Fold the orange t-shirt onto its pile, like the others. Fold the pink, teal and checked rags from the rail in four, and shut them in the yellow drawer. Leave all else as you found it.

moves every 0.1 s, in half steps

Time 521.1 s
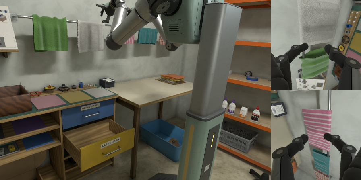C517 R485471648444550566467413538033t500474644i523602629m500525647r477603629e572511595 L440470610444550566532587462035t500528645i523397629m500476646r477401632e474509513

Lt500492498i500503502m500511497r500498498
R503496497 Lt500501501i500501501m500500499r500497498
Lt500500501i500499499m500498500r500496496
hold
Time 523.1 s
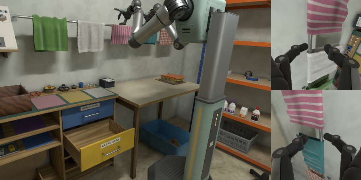C517 R512471706442550564467413537033t500474644i523602629m500525647r477603629e599511653 L468470667442550565533587463034t500527645i523397629m500475646r477398629e503509569

hold
hold
hold
hold
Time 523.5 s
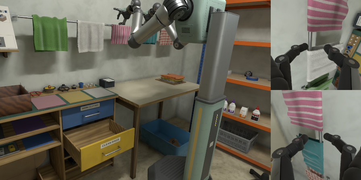C517 R510470704442550565466413537033t500474644i523602629m500525647r477603629e599511653 L466470664442549565533587463034t500527645i523397629m500475646r477398629e503509569

hold
hold
hold
hold
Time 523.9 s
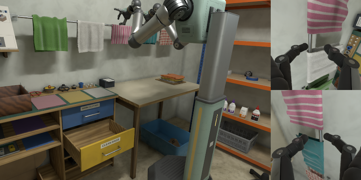C517 R511471705442550565467413537033t500474644i523602629m500525647r477603629e599511653 L467470666442550565533587463034t500527645i523397629m500475646r477398629e503509570

hold
E496496
E485485
E476475
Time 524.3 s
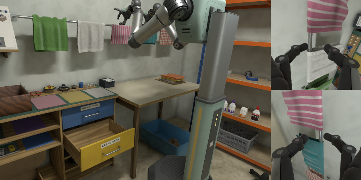C517 R511470705442550565466413537033t500474644i523602629m500525647r477603629e599511653 L467470665442549565533587463034t500527645i523397629m500475646r477398629e503509570

E477476
hold
hold
hold
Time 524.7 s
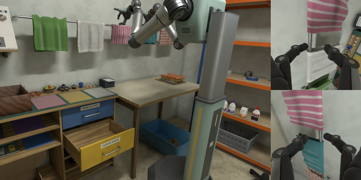C517 R511470705442550565466413537033t500474644i523602629m500525647r477603629e599511653 L467470666442549565533587463034t500527645i523397629m500475646r477398629e503509570

hold
hold
hold
R497500506499500499500t500499501 L497500506499500499500m500499500
R492504515t500498501m500502500 L492502515t500501500m500498500
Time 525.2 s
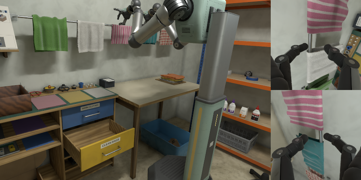C517 R510471706442551564466414537033t500473645i523602629m500525647r477603629e598511653 L466471667443550565533586463034t500527645i523397629m500475646r477398629e503508570

R487506523497500497500t500498500 L489504525497500497500
R485508529497500497500t500499500 L486504528496500496500t500502500
R482506529497500497500t500499500 L486504531496500496500m500499500
R482506529496500496500t500499500 L485504529497500497500m500499500
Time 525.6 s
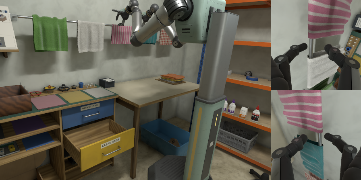C517 R506473712444553563464415540036t500472645i523602629m500526647r477603629e596508654 L463472673444554563536584460037t500528645i523397629m500473646r477398629e506506575

R483506528496500496500t500498500m500502500 L485504529497500497500t500501500m500498500
R482508526497500497500t500499500m500501500 L484502526497500497500t500501500
R483506525496500499500t500498500m500502500 L486502525497500497500t500502500
R486504522496500499500t500499500 L487504523497500497500m500499500
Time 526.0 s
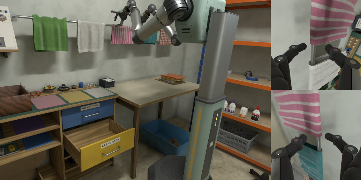C517 R503475718445557561462418542039t500471645i523602629m500528647r477603629e593504655 L460473679445556562537583458040t500529645i523397629m500472646r477398629e509502581

R490502518499500499500t500498500 L490502518497500497500
R494504513499500499500t500499500 L494500513
R497500506
L501498499
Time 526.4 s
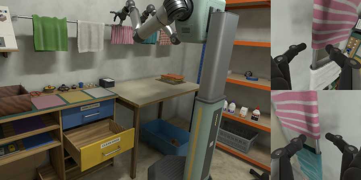C517 R501476722446558560462419544041t500470645i523602629m500529647r477603629e592501656 L458474683446558561539581456042t500530645i523397629m500471646r477398629e510500583

hold
hold
hold
hold
R501500499 L499498499
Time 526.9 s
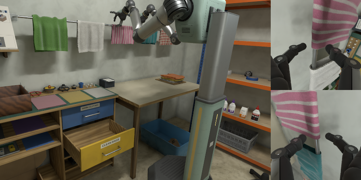C517 R501476722446558561462419544041t500470645i523602629m500529647r477603629e592501656 L458474683446558561538581457042t500530645i523397629m500471646r477398629e510500583

R499502501 L497500500
R497504503 L496502502
R497504506 L496504502
R497504506 L496504502
